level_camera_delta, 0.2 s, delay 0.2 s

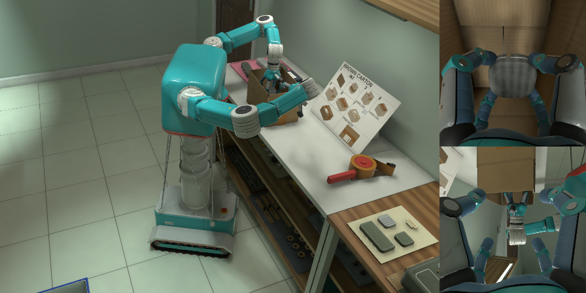R 327 831 1432, -8 58 81, -75 -57 34, 85, tips 0 -49 123, 49 0 123, 0 49 123, -49 0 123. L 280 981 1728, 0 100 0, -44 0 -90, 56, tips 0 34 123, 34 0 123, 0 -35 123, -35 0 122. Base. Camera 1112, 1 61 79, 100 -2 0

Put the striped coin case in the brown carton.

R500500500500500500501t500500500i500500500m500500500r500500500 L490585497499500500485t500485495i478500492m500523492r522500492 B500500500
